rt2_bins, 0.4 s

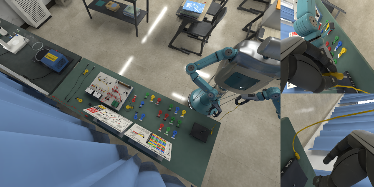R 491 -100 190, 61 -1 -80, 6 100 3, 17, tips 16 24 125, 15 69 125, 7 43 74. L 363 14 338, 36 3 -93, -9 100 0, 5, tips 14 -37 124, 24 -57 125, 6 -56 125. Base. Camera 1006 -517 1378, -32 -21 -92, -46 89 -5

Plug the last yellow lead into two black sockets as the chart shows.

0 134 134 139 128 138 115 208 128 128 128 128 128 128 128 128 128 199 123 148 129 119 129 255 128 128 128 128 128 128 128 128 128 128 128 128
